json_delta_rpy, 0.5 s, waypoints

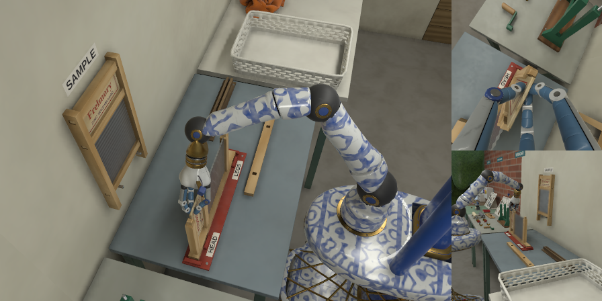R 565 197 254, -3 48 -88, 100 1 -3, 2, tips 0 -10 147, 6 6 146, -7 5 146. Base. Camera 302 707 1291, 18 -57 -80, -96 -28 -1

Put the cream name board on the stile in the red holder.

{"arm": {"position": {"x": -0.1, "y": 0.3, "z": -36.1}, "rotation": {"roll": -0.1, "pitch": -0.2, "yaw": -0.1}, "grip": 0.06, "thumb": {"thumb_x": 0.0, "thumb_y": 23.9, "thumb_z": -15.5}, "index": {"index_x": -7.6, "index_y": -16.6, "index_z": -8.5}, "middle": {"middle_x": 8.0, "middle_y": -16.5, "middle_z": -8.7}}, "base": {"forward": 0.0, "left": 0.1, "turn_left": 0.0}}
